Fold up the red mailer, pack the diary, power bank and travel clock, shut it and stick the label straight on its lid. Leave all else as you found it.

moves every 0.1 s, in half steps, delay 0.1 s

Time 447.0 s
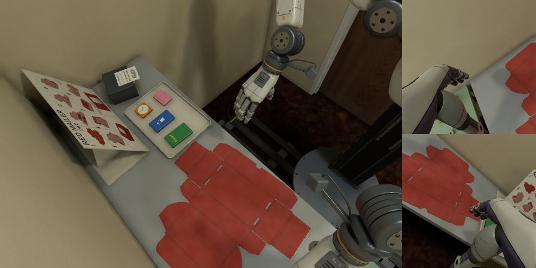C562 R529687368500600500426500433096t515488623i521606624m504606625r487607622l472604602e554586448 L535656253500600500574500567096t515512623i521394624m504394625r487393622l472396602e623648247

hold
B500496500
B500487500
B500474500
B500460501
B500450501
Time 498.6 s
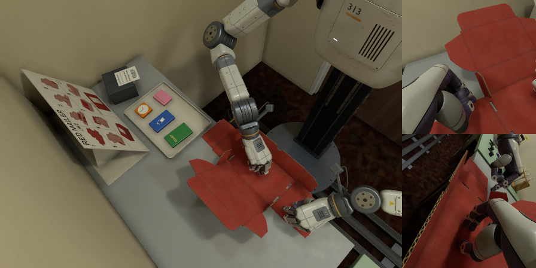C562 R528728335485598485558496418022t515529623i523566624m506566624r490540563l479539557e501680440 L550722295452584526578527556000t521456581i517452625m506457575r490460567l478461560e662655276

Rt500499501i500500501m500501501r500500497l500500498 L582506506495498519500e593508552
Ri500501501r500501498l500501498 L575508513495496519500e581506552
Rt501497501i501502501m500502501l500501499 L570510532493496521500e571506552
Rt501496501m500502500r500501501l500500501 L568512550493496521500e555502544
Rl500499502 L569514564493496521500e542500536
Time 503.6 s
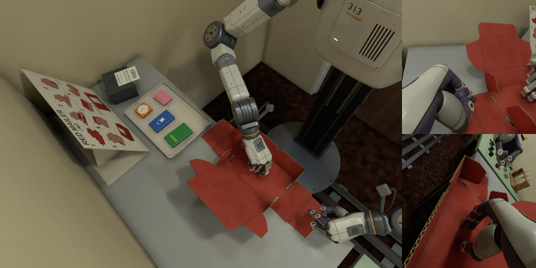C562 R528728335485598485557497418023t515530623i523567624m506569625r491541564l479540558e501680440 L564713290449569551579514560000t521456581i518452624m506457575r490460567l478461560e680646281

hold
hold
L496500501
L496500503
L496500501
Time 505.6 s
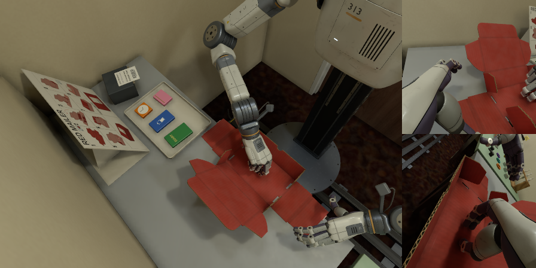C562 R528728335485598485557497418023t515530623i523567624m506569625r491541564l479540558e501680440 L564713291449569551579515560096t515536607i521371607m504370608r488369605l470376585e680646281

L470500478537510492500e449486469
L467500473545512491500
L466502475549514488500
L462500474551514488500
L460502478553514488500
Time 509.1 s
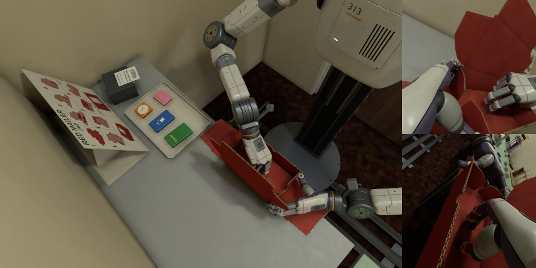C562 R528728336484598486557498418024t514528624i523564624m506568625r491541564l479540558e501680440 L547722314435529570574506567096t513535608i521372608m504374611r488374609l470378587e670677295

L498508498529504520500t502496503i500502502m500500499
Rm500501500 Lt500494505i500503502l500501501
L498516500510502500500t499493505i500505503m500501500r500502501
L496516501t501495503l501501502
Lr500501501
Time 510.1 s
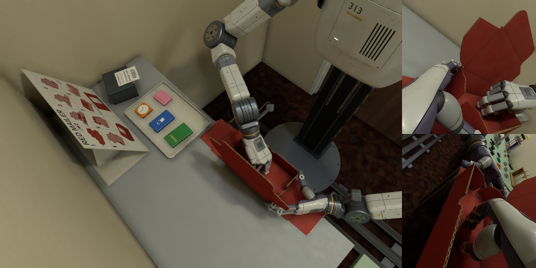C562 R528728336484598486557497418024t514528624i523564624m506569625r491541564l479540558e501680440 L547720314434509575575504566096t515530612i521373609m504376613r488379613l472383592e667680296

Li500504503m500501501r500501501
L499516504
Lt500498502
Lt500497502m500501500l500499499
Lt500497502
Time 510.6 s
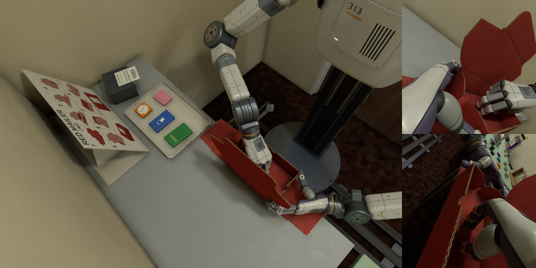C562 R528728336484598486557497418024t514528624i523564624m506569625r491541564l479540558e501680440 L548720314435509575576504565096t514530612i521375611m504377614r488379613l472383593e667680296

R495504505t501495501i501507502m500502501 Lt500497502m500501501r500501501
R497466507t501488501i501514502m500509501r500499501l500500501
R503428504t501481500i501520501m500517500 Lm500501501l500501501
R505404503t501482500i500518500m500517500 Lt500497502i500503502m500502501r500502501
R502410512497508496500m500511499r499500501 Lt500496503i500504503m500503502r500503501l500502502
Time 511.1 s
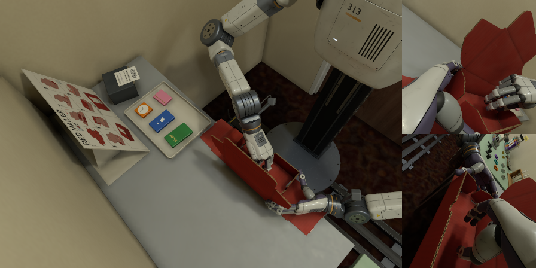C562 R529718337484598487557499418055t515512625i524582626m506582626r491540565l479539559e499677440 L547720314435509575576504565096t515528614i521375611m504378615r488380614l472384593e668680296

R496420525494522489500t500495500 Lt500495503i500505503m500503502
R490436542491530483500 Lt500493503i500505503
R483452559489534481500 Lt500492504m500502501l500501501
R474472569489534479500 Lt500492504i500504502m500503501
R467488576489536479500 Lt500491504i500504502m500503501l500501501
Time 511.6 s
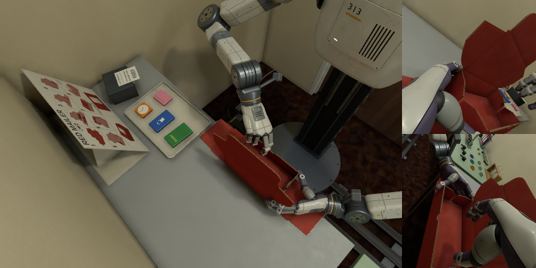C562 R527700348492598482536486408071t515504625i524590626m506590625r490540566l479540559e497672452 L547720314435509575576504565096t515525615i521379614m504381617r488382615l472386595e668680296

R466498578491536481500 Lt500490504i500504503m500504502r500502501l500501501
R466500578491534481500 Lt500489504r500503501
R470502567488530486500 Lt500489505i500504503m500504502l500501501
R481506549485524496500e522438576 Lt500487505i500506503m500505502l500502501
R491510536484518502500 Lt499489504i500505502r500502501
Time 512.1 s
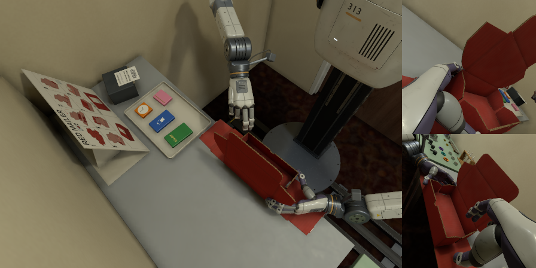C562 R519698367501596472504472404071t515504625i524590626m506590625r490540566l479540559e502656483 L547720314434509575576505565096t515523617i521380615m504382618r488383615l472387596e668680296

R495510531483516505500 Lt499493503i500503502m500503502
R495512533483516505500 Lt499497501i500501500m500502501l499499500
R495512533483516505500 Lt499498501i501500500r500501501
R495514531483516505500 Lt499499500
R495516531484516504500 Lt499500500i500500501m500501501r500501500
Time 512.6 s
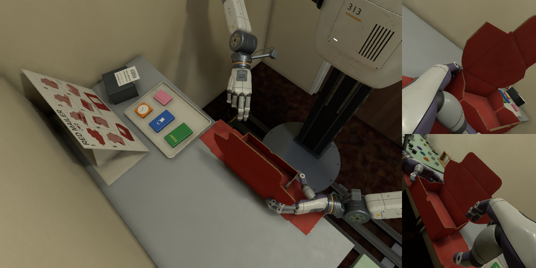C562 R518700376491590457491456410071t515504625i524590626m506590625r490540566l479540559e512649497 L547720314434509575575505566096t515523617i521380615m504382618r488382615l471388597e668680296

R493518533484518504500 Lt499501499r500501501l501501501
R493518533483518505500 Lm500501500
R491526536479522505500 Lt500501500i500502501r499500500l500501501
R490540538475526508500 Lr500501500
R492548538473528508500
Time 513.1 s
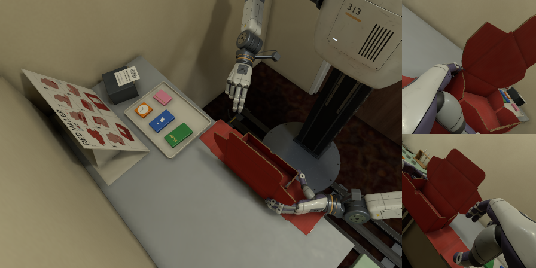C562 R516705385478580444478440423071t515504625i524590626m506590625r490540566l479540559e544660508 L547720314434509575575504566096t515525616i521379615m504382618r488382615l472389598e668680296

R491558532469530509500 Lt500500499
R490568526465534507500e681572411
R493574517469528509500
R491580509477516510500
R491586507483506511500
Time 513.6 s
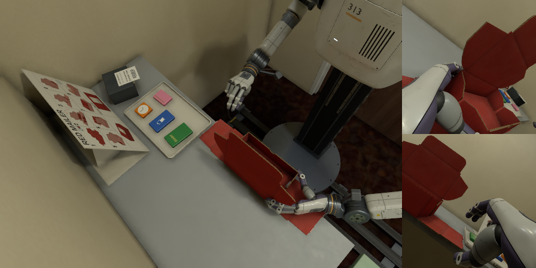C562 R513720392457562434467421448071t515504625i524590626m506590625r490540566l479540559e590678492 L547720314434509575575504566096t515525615i521379615m504382618r488382615l472389598e668680296

R491590507483504511500
R492588503483504511500e473546454 Lt499499501r499500500
R490588500485504510500e449546461
R474566486485504510500e436544463 Lt500499501
R454538463485504510500e427544459
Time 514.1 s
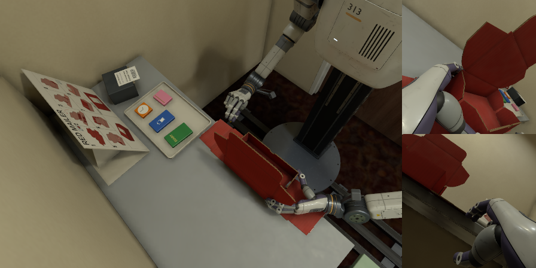C562 R510744393447543427475410464071t515504625i524590626m506590625r490540566l479540559e587691477 L547720314434509575575504565096t515524616i521379615m504382618r487382615l472389598e668680296

R454502463491500505500e440524481
R473470484498494500500 Lr501500500
R486448500504480497500 Lt500501500
R486438504506464497500 Lt500501499
R484434498508452497500 Lr500501500
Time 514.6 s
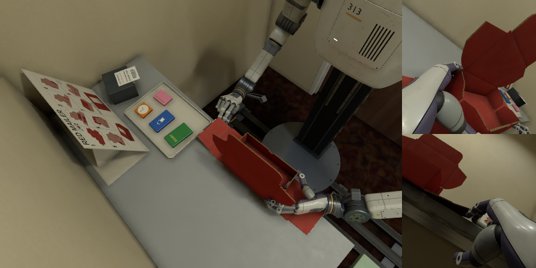C562 R502738388453538420481407467070t515504625i524590626m507589625r490540566l479540559e574694477 L547720314434509575575504566096t515525616i521378614m504381618r488381614l472389598e668680297

R484434490511446494500
R486432478514442496500 Lr499500500
R493434467514438498500 Lt500498501i500504502m500503501
R497436452514436498500 Lt500497502i500505503
R499444441514436500500i500502499 Lt500496502i500506503r500501500
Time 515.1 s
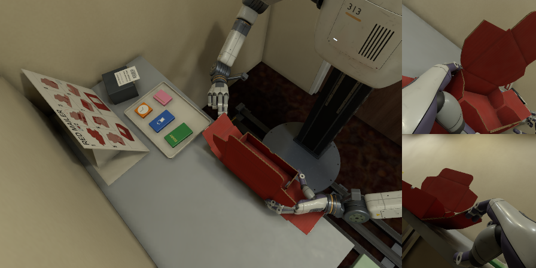C562 R501721383500548412500412452070t515504625i524588626m506590625r490540566l479540559e541679493 L547720314434508575575504566096t515525615i521378614m504381618r487381614l472389598e668680297

R504454433512438502500 Lt500497501i500504502
R511468429510444502500 Lt500498501
R518482434507450503500 Lr501499500
R525494439504456501500t500501500i501500500m500499500 Lt500500501i500503501m500502501
R526502447502468502500t500503500i500498500m500498500 Lt500501500
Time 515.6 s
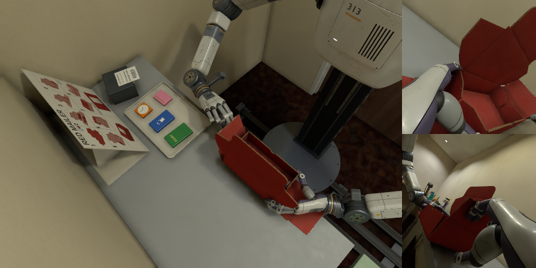C562 R506712367542556428528417451069t515504625i523587625m506589625r490540566l479540559e511673478 L547720314434508575575504566096t515524616i521378614m504381618r488381614l472389598e668680297

R525506454504480501500t500512500i500493500m500495500r500500498l500500498 Li500504503r500501500
R522506462507488505500t501521498i499488500m500492499r500500497 Lt500499500
R520504471507490507500t502532494i499482498m500487497l501500497 Lt500497501i501506504
R519504477507492507500t501520496i500490499m500491499r500500497
R519504479505494505500t499490502i501505501m501505503r500500502l500500502 Lr500499500
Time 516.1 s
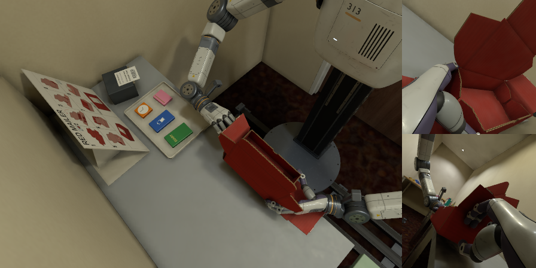C562 R511713359551561439538420453024t516532621i523570624m506571622r490540563l479540557e505675466 L547720314434508575575504566096t516525616i520374612m504381618r488381614l472389598e668680296

R519504481505496503500t498480504i501510502m501511504r500500502l500500502 Lm500503501
R521506477t499488503i501509503m501510504r500500502 Lt500495502i501508505r500501500
R524508474503498504500t500497500i501510502m500510503r500500502l500500501 Lt500494502i501509505m500504501
R528510471505498505500t500501500m500509503 Lt500494503
R530510471512496510500t500501500i502513502m500510503 L497516505508498501500r500499500
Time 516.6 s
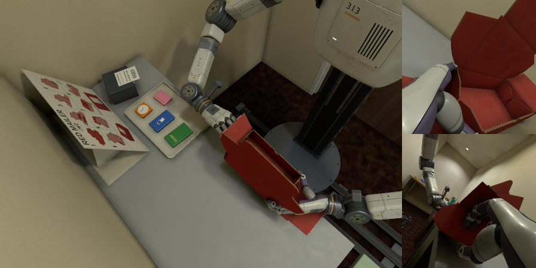C562 R512713357551563441541423452035t515519624i523568624m506570624r490540566l478540559e504675464 L548720314435508575576504565096t515525615i519374611m504381618r488381614l472389598e668680296

R530510471521496517500t500502500m500510504
R528512471528498524500i502514503m501512504
R530514471533498529500t500502500i502512503m501511504 Lr500501500
R530516473533496529500t500502500i501508503m500509502 Li502509506
R532518473531494528500i501507502m500509502 L489516518
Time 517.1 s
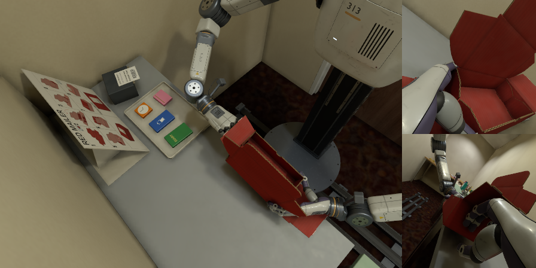C562 R513715356538582457554442439029t515521624i523566624m506562624r490540566l478540559e498669464 L549720313435509575576504565096t515526615i519375611m504381618r488381614l472389598e668679295

R533520475530494526500t500504500i501506502m501511502
R533520475531494528500t500502500i502507502m501514504
R531522475531494528500t500503499i501504501m501511504r500501500
R533524475530494526500t500502500i501501501m500509504
R533524475530494526500t500504500i500499500m500507502
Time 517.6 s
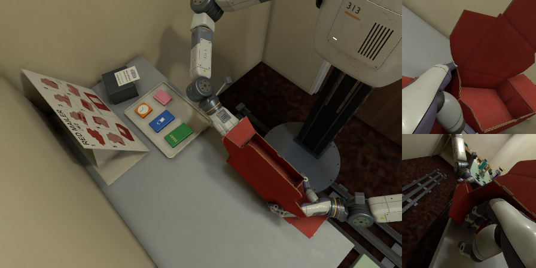C562 R513718356520595476563469429019t515525624i523564625m506554622r490540566l478540559e492660460 L549721312435510575576504565096t515526615i520374611m505381618r488381614l472389598e668678295

R533522477530494524500t500510499i500496499m500505502r500500498l501500499
R533520477530494522500t501518495i499492497m500505501r500500497l501500497
R531516477530494522500t502522493i499489497m500503501r500500497
R531512477528492522500t502519493i499490497m500504502r500500497l500500498
R531510477523492521500t500506498i500497500m501509505r500500497l500500498
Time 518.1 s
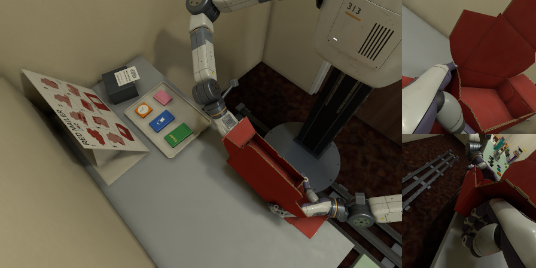C562 R512721356506600493566491425000t517543620i523554623m505539616r490540563l479540556e488657455 L549721312435510575576504565096t515526615i520374611m505381618r488381614l472389598e669678295

R529508479521492517500t498496502i500501501m501514508r500500497l501501498
R529506477521494515500t498494503i500502502m501515509r500500497l501501498
R529504477514494510500r500501497l500501498
R529502477502494502500t498498501i501501501m501514507r500501499
R527500480500494498500t498500500i501500500m501513507l500500501
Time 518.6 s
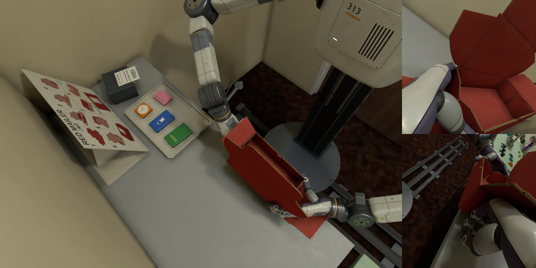C562 R512723357498600502567503425000t517539623i523553624m505536617r490541559l479541553e486656450 L549721312435510575576504565096t515526615i520374611m505381618r488381613l472389598e669678295

R525498480502494500500r500501501
Rt499501500l500499501
Ri500501501
hold
R524498482500494498500t498501500r500500501
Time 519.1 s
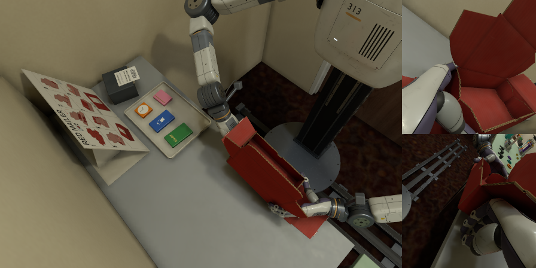C562 R513723357500600501567501426000t517540623i523552625m505535618r490542560l478540554e487656451 L549721312435510575576504565096t515526615i520374611m505381618r488381614l472389598e669678295

R524498484495494493500i500499500
R522498484493494493500t498502500m501514507
Ri500499500
R520496485i500499500
Rt498503500i500498500
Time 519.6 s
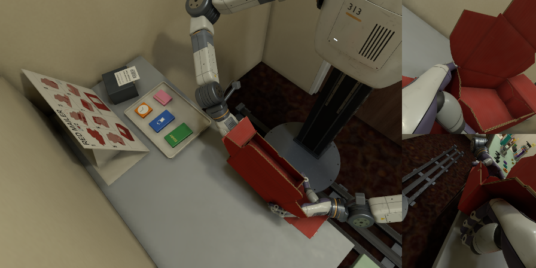C562 R513723356504600496567495426000t517540623i523552625m505534618r490542561l478540554e488657452 L549720312435510575576504565096t516526615i520374611m505381618r488381614l472389598e669678295

hold
R511496492t498498500i500503500m502518507l501500501
R499496504t498483502i502515502m502535510r500500502l500500502 Li501509506r500499500l499499499
R488496514t498471501i501528501m502546509r499500503 Lt500497502i500504503m500502501l500501500
R481496519t498469501i501528500m502545506l500500502 Lt499500500i499500500m500499500r500500499l500499500
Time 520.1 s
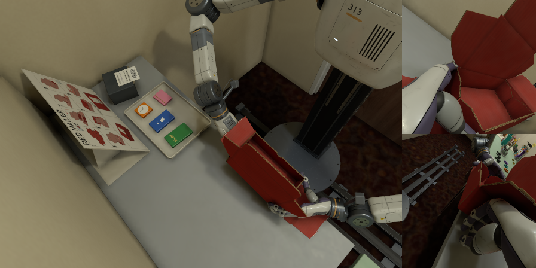C562 R511723359504600497568495426009t516531625i525561627m506548623r490542562l478540556e488656454 L549721312435510575576504565096t516526615i520373611m505381618r488380613l472389598e668678295

R478496518t500479499i498519499m500536500r500500502 L485514521t500501499i500500499l500498499
R479496519i499512499m499527497r500500502l500500502
R479498519t500496499m499524495 L490514512m500501500
R475500522m500518495r500499501 Li500502502r500500501
R475500524m500510497
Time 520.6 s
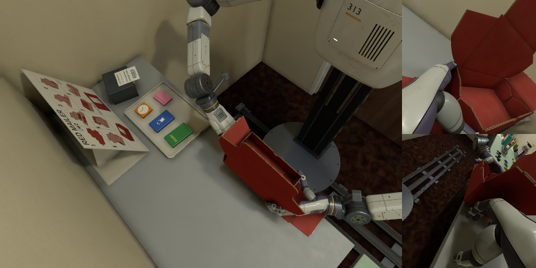C562 R504722366504600497568495427073t515505625i524589626m506596623r490542565l478540558e488653460 L547721313434510575575504566096t517527614i520372609m505379617r488380612l472388597e668679296

R476500526m500503500r500499501l501499501 Lt499499501m500502500
R480500527493506497500m500498502
R483502531480514491500m500495502 Lt499499501
R483504535472520488500m501493502
R481506535470522488500m501492502
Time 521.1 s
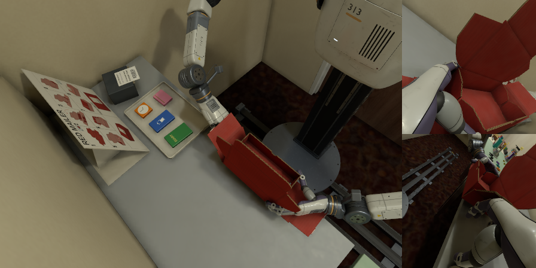C562 R499722373507599487563485424075t515504624i524589626m506598623r490540566l479539559e491650469 L547721313434510574575504566096t516527615i520373610m505380617r488380613l472389597e668680296

R481508535470522490500m500493502 Lt499499500
R483508535472522490500
R485510533472520488500
R487510532472520488500m500499500 Lm500502501
R489512532470522488500
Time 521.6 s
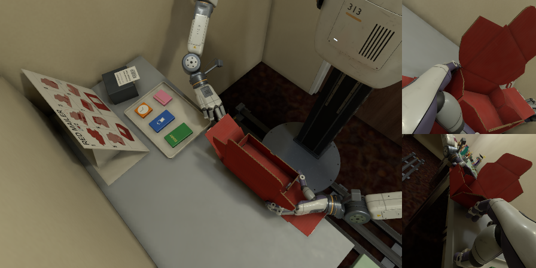C562 R495723382511591459544459421071t515504624i524589626m506590626r490540566l479539559e499648484 L547721314434510574575504566096t515527614i520373611m504380617r488380613l472389597e668680296

R491512534470522488500
R499514533470522488500 Li500502501
R507516531470522490500 Lt500499500i500503502m501503500l499498499
R514518526472520490500 Li500502502m501503501
R521520521472520488500
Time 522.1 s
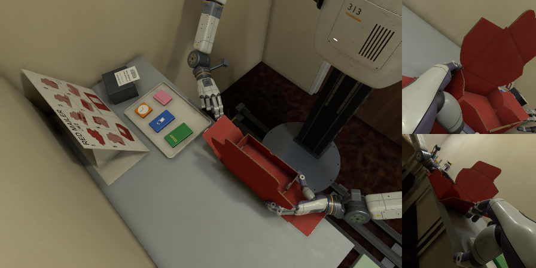C562 R495726390509575434523434428070t515504624i524589626m506590626r490540566l479539559e508652492 L547721314434510574575504566096t515525615i520375612m504380617r488380613l472388597e668680296

R529520516470522488500 Lt500501500m501503501
R530520512470522490500
R531518507472522490500 Li500502502
R533518503472522488500 Lm501503501l501500500
R527514502478516491500 Lt501501500i500503502
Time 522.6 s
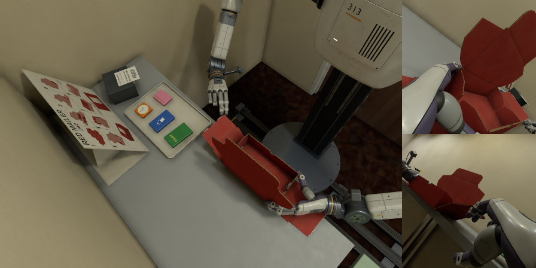C562 R503730393500554416503416446070t515504624i524589626m506590626r490540566l479539559e522664495 L547721314434510574575504566096t515526615i520374612m505380617r488380613l472388596e668680296

Lm501503501
Li500503501
Lm500503500l500501500
Lt501499500
Lm500502500
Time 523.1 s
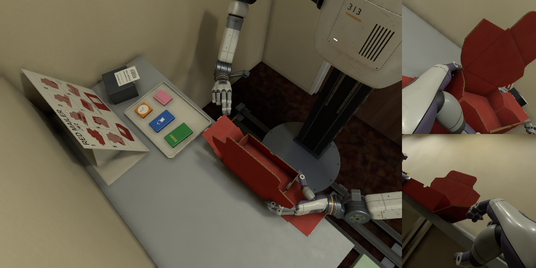C562 R505730393497548412498412452070t515504624i524589626m506590626r490540566l479539559e528670495 L547721314434510574575504566096t516527615i520376613m505381618r488380613l473388597e668680296

Ll499500500
R500500498
hold
R500500500 Lm500502501l500500501
hold
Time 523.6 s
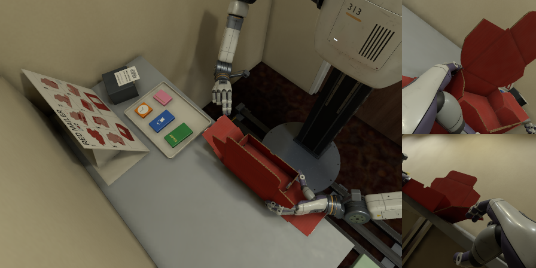C562 R506730393497548412499412452070t515504624i524589626m506590626r490540566l479539559e528670495 L547721314434510574575504566096t516527615i520377613m505381617r488380613l472389597e668680296

Lt499500500i500501500l500502502
R497500494 Lt500503498i500498498m500499499r500498498l500498499
R491498479500496498500 Lt500503498i500497498l500498499
R482496464500492498500 Lm500498498
R478494461502490500500 Li500498499l500498498
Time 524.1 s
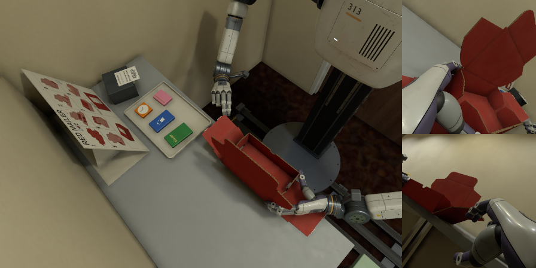C562 R505730392498548412499412452070t515504624i524589626m506590626r490540566l479539559e527670494 L547721314434510574575504566096t516530612i520375611m505379616r488378612l472388597e668680296

R476492461502490500500 Ll499497498
R474492466502492500500
R475488467502492500500
R486476472502486500500
R494462475504480501500 Lt500499500i499501500
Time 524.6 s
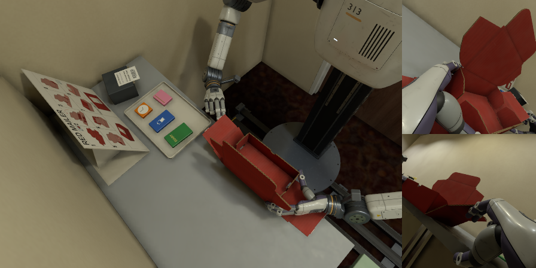C562 R499727381507549413503413451070t515504624i524589626m506589626r490540566l479539559e521672488 L547721314434510575575504566096t516531612i520372610m505378615r488378611l471385595e668680296

R501456467506472501500 Li499501501
R501458465508466501500 Lt499500500i500501501m500502501l501500500
R498474476506478501500 Lt500498502i502506503r500504504
Lt500495504i502507504
L499514504t500495503i501506503
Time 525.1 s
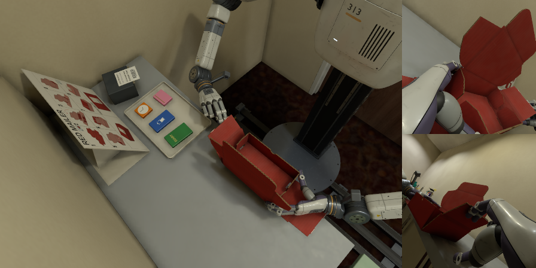C562 R500718375524553419515415449071t515504624i524589626m506589626r490540566l479539559e510666484 L547721314434510574575504566096t515531612i520375612m505378615r488380613l472385594e668680296

Lt500495503i500504503m499502501r500502501l500501501
Lr500502501
Lt500497501l499502501
Lt500499501m500501501
hold
